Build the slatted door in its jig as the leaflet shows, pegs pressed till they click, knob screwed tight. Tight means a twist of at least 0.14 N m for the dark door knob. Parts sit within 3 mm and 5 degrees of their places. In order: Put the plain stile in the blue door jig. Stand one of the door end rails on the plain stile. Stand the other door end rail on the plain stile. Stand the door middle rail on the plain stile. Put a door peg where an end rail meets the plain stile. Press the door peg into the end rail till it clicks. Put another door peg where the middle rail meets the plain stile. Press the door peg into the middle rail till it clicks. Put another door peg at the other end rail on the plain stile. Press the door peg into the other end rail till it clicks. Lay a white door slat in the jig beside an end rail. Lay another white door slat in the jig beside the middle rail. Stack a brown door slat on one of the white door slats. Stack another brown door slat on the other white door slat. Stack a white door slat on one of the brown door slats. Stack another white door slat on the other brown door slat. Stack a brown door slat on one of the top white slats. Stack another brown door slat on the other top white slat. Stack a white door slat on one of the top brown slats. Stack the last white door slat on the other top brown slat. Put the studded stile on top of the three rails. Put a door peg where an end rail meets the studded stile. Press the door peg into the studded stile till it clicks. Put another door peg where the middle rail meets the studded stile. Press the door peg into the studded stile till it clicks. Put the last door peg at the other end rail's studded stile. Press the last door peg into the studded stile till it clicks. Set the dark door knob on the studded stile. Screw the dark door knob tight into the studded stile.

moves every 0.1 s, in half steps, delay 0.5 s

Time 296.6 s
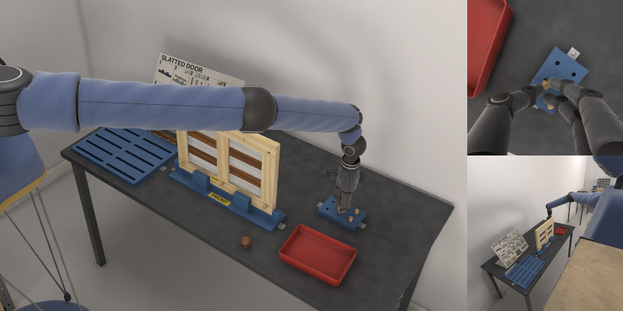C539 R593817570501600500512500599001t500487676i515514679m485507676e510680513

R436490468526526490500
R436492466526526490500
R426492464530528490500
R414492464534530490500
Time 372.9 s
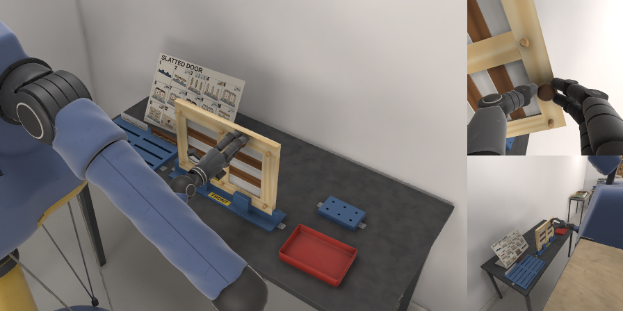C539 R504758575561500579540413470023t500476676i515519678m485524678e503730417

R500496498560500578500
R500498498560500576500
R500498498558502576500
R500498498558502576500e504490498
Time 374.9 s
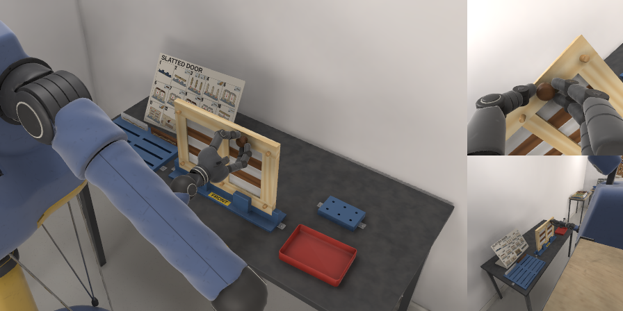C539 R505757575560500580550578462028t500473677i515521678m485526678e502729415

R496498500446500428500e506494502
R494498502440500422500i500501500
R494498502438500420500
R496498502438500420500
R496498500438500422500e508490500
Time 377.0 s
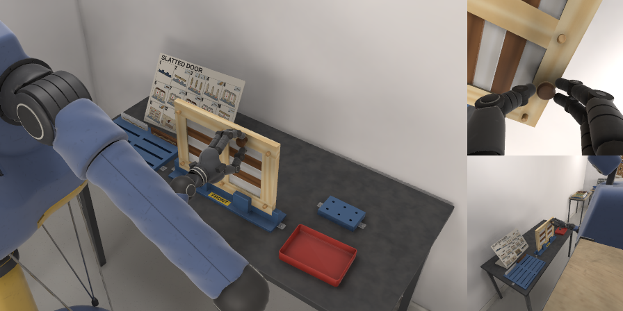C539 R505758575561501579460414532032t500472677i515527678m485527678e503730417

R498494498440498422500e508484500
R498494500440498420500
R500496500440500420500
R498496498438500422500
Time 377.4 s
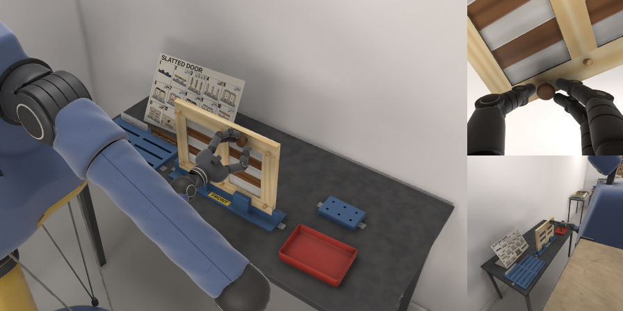C539 R505758575561501579425469558032t500472677i515527678m485527678e504729417

R496494498438500422500e508486500
R496494500440500420500
R498496500440500420500
R498496500440500422500
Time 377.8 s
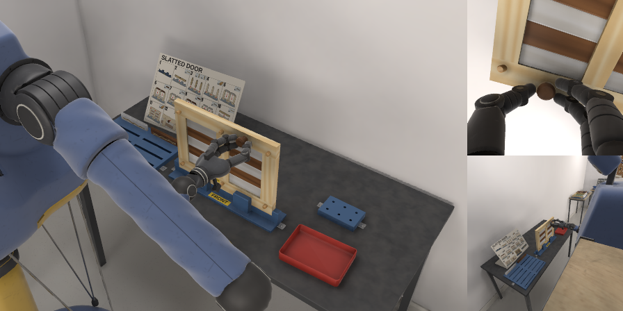C539 R505758575561500580424531558032t500472677i515527678m485527678e505728418

R496494500450498436500t500506500i500496500m500495500
R496496500472500464500
Rt500506500i500496500m500495500
Rt500500499i500495500m500500499
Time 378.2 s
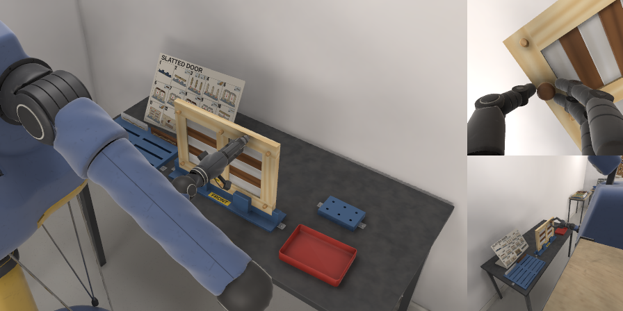C539 R505758575561500579465590526032t500472677i515527678m485527678e505728418

Rm500500499
Ri500496500
Ri500495500
Rt500502500i500499500
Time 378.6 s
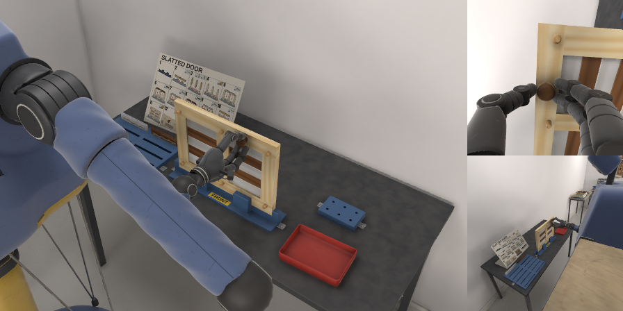C539 R505757575561501579501600498027t500475677i515524678m485525678e505728418

Rt500507498i500497499m500496499
Rt500511496i500494497m500493498
Rt500509497i500495498m500494499
Ri500494498m500493499
Rt500508498m500493498
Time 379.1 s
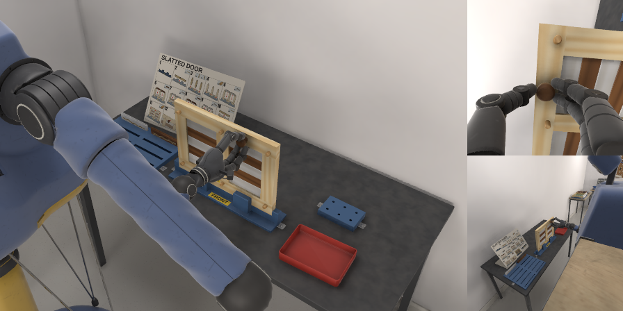C539 R505757575561501579501600499026t500474677i515519678m485525678e505728418

hold
Rt500509497
R496498500512500514500i500494498
R496498500534500544500e508488500
R496498500554500568500t500510497m500493498
R498500500562500578500i500493498m500492498
R498500500562500580500t500511496i500492497m500491497
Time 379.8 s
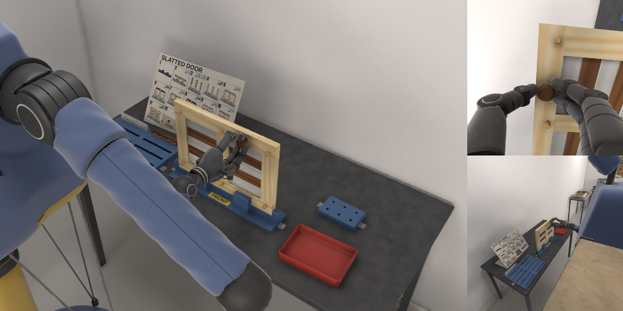C539 R505757575561501579501600499023t500475676i515519678m485524678e505728418

R496498500562500580500
R496498500562500580500e504492500
R496498500562502580500
R496498502562502580500
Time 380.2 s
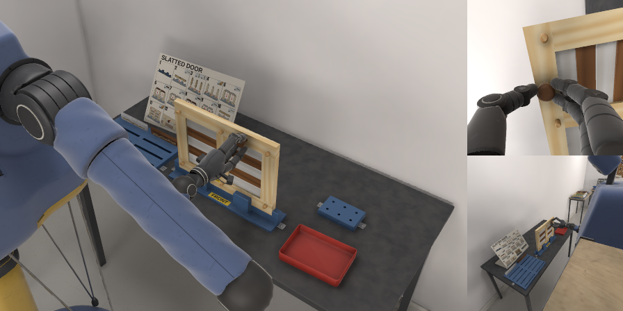C539 R505758575561500579467591525023t500476676i515519678m485524678e505728418

R494498502562500580500
R496498500562500578500
R496498500562500578500e504492498
R496498502562500580500
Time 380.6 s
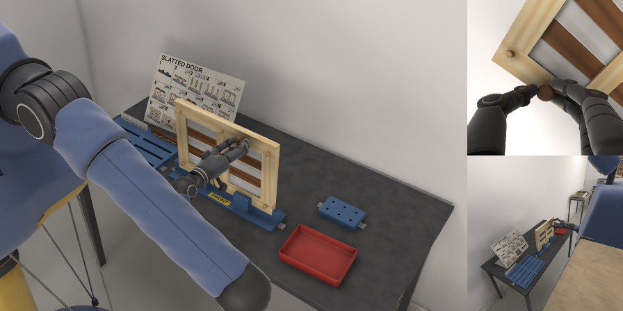C539 R505758575561500579427540555023t500476676i515519677m485524677e505728418

R496496502560500580500
R494496500560502580500
R494496500562502578500e504496498
R494496500562502578500
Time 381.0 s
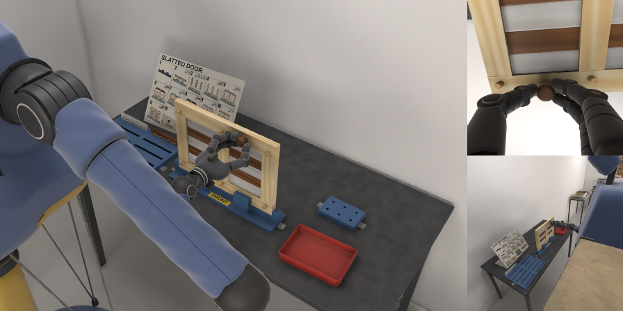C539 R505758575561500579425469558023t500476676i515518677m485524677e504729417

R496496502562500580500
R496496500562500580500
R498494500562500580500
R496496500562500580500e504490498
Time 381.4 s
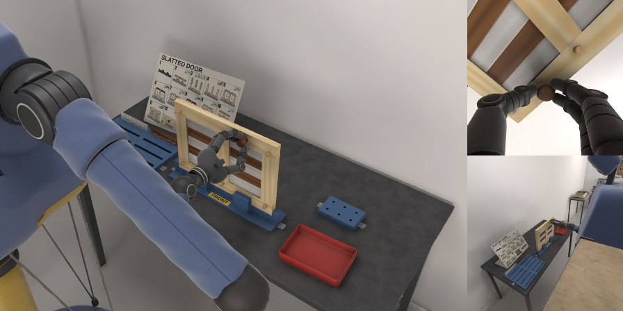C539 R505758575561501579460414532023t500476676i515518677m485524677e503730417

R496496500562500580500
R498496498560502578500
R498496498560502580500
R498496498562500580500e506488496
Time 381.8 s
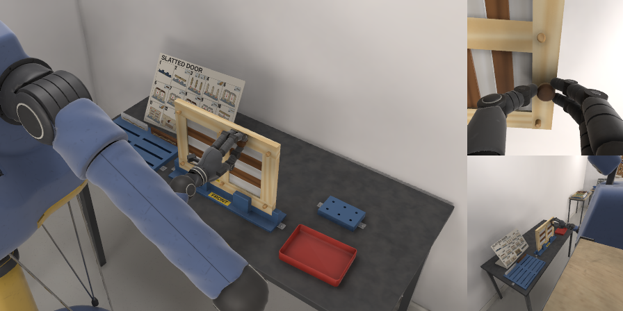C539 R504758575561501579516402489023t500476676i515518677m485524677e503730417

R500496500562500580500
R500498500562500578500
R498498498560502578500
R498498496560502578500e504490496
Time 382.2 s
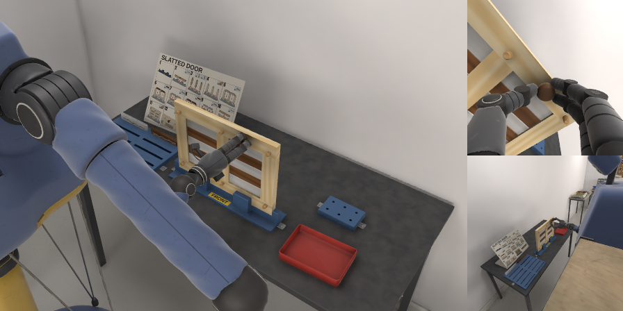C539 R504757575561501579563439452023t500476676i515519677m485524677e502731417

R500498498558500576500
R500498500558500576500
R498498498556502572500
R498498498536502546500
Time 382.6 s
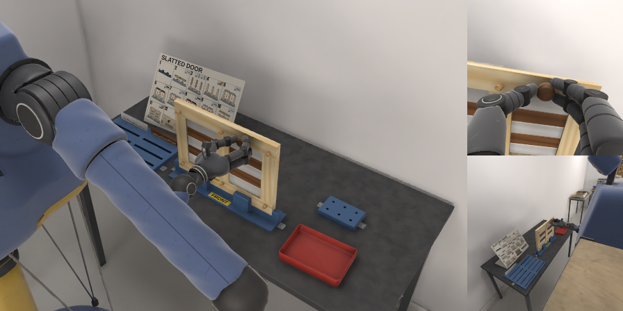C539 R505757575561500580579507440023t500476676i515519677m485524677e502730416

hold
R496498500502500502500
R496498500
hold
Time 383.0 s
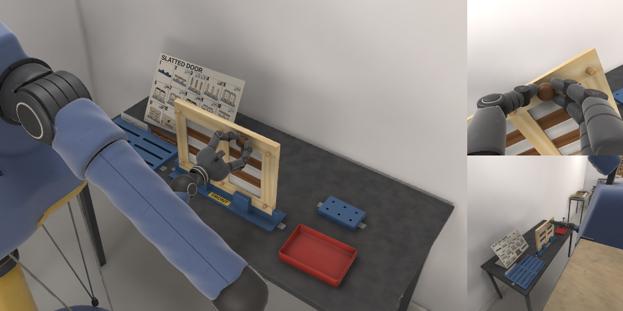C539 R505757575561501580557570456023t500476676i515518677m485524677e502730416

Rt500508497i500495498m500493498
Rt500503499i500498499m500498499
Rt500499500i500501500m500501500
Rt500498500i500502500m500502500
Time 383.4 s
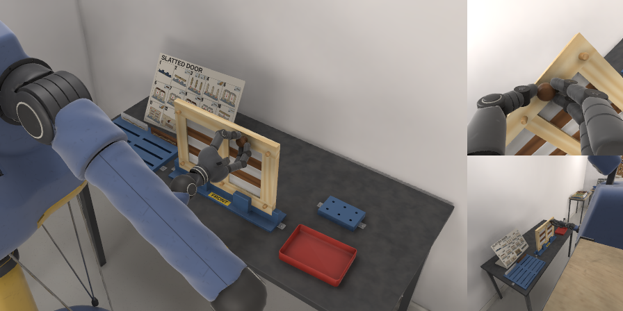C539 R505757575561500579546581464024t500475676i515519677m485524677e502730416

Rt500497500i500503500m500503500
hold
Rm500501500
Ri500504500m500499500
R496498500496500494500i500504500m500499500
R496498500476500470500i500504500
R496496500454500442500m500501500e510488502
R496496502442498426500
R496496502440498422500
R496498500440500422500
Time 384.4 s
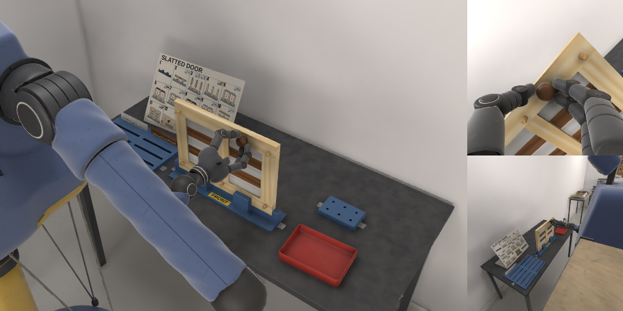C539 R505757575561500579547580463031t500472676i515524678m485526678e502730416

R494498500442500422500
R494498502440500424500e506494500
R496500502440500424500
R496500500440498422500
